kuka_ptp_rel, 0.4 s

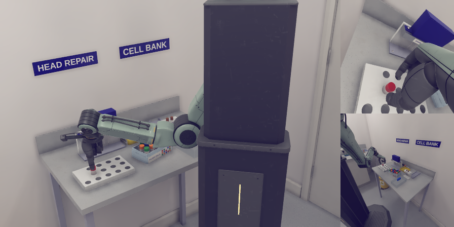R joints -104 25 80 -36 -96 73, 51 596 80, 0 0 -100, 91 42 0, 27, tips 19 24 148, 20 88 150, 8 53 89, -13 48 79. Torso joints 697. Base. Camera -1081 -27 821, 89 23 -40, 23 -97 -4

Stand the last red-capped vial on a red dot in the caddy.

PTP_REL {A1 -0.06, A2 -0.44, A3 -2.59, A4 0.13, A5 2.41, A6 1.85}
GRIP(10.1)
SET_thumb({thumb_x 0.1, thumb_y 13.3, thumb_z 0.0})
SET_index({index_x 1.2, index_y -11.9, index_z 0.1})
